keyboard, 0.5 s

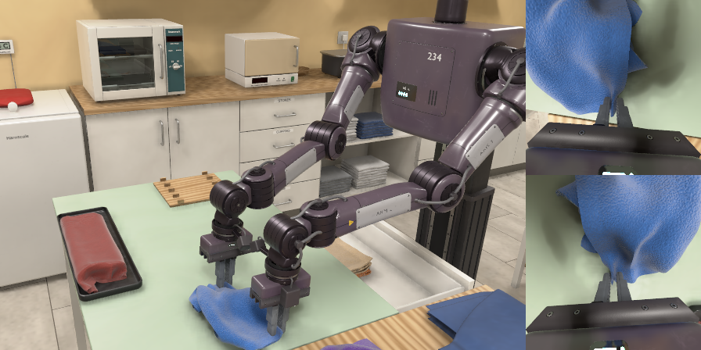R -74 667 989, -5 100 -3, -83 -6 -55, 11. L 42 667 831, -5 100 -3, 87 6 49, 11. Base. Camera 1482, 1 38 93, 100 -2 0

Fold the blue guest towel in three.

R> x7 L> w1 x7
